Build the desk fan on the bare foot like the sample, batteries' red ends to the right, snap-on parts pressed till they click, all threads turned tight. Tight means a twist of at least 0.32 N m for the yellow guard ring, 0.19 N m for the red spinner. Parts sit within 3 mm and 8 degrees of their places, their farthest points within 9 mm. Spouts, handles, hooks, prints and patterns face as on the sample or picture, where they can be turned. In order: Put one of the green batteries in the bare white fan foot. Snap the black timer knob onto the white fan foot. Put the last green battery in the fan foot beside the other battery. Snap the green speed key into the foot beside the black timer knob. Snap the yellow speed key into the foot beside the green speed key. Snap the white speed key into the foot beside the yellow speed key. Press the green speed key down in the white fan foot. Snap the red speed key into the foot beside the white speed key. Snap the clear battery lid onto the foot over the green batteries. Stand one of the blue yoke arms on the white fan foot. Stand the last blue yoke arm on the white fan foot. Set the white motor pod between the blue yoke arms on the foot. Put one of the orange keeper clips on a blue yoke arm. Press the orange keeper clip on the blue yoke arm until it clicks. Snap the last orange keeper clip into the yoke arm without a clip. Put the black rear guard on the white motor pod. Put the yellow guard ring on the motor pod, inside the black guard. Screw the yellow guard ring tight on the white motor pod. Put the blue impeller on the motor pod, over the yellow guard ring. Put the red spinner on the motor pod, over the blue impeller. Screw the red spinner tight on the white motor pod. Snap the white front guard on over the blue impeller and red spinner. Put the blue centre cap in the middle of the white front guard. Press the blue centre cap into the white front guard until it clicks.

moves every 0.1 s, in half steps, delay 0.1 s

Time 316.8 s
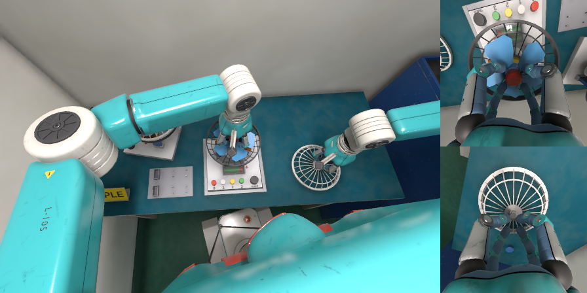C567 R580652303501600501519499598019t500484623i516500623m500516623r484500623e649578303 L507632312500600499421499439040t500527623i526500623m500474623r474500623e443570280

L499498497500388500500
L500498500500388500500
L501498498500388500500
L501496498502386501500e502516496
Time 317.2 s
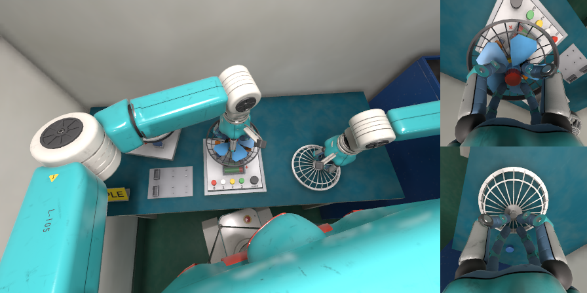C567 R580652303501600501519499598019t500484623i516500623m500516623r484500623e649578303 L507632312499600499501499400040t500527623i526500623m500474623r474500623e443574279

L501498498502388501500
L501498498500388500500
L499498497500388500500e501518494
L498498499500388500500
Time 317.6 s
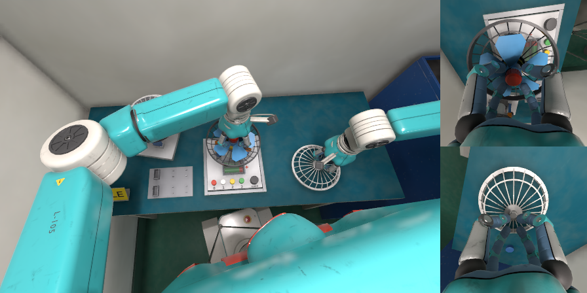C567 R580652303501600501519499598019t500484623i516500623m500516623r484500623e649578304 L507632312499600499574500433040t500527623i526500623m500474623r474500623e444578278

L500496500502392501500t500496500i496500500m500504500r504500500
L501498498502410501500t500489500i489500500m500511500r511500500
L501498498500436500500t500492497i487500495m500513495r512500496
L501498498500464500500t500498500i497500500m500503500r502500500
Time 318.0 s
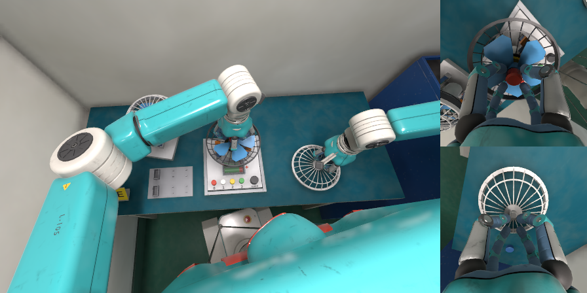C567 R580652303501600501519499598019t500484623i516500623m500516623r484500623e649578303 L507632312499600500600501503032t500522623i523500624m500477623r477500623e444582277

L500498500t500498499i497500499m500503499r502500499
L501498498t500485494i480500490m500519491r520500490
L501500498500500500500t500474484i465500474m500535475r535500475
Lt500470478i460500465m500539465r540500465
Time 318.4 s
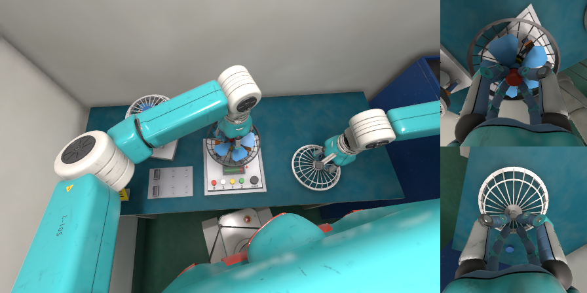C567 R580652303501600501519499598019t500484623i516500623m500516623r484500623e649578303 L507633312499600500598501519022t500518622i517500622m500483622r482500622e445583277

Lt500473480i462500468m500538467r538500468
Lt500474481i464500470m500536469r536500470
Lt500475482i464500471m500536471r536500471
L501496498500504500500
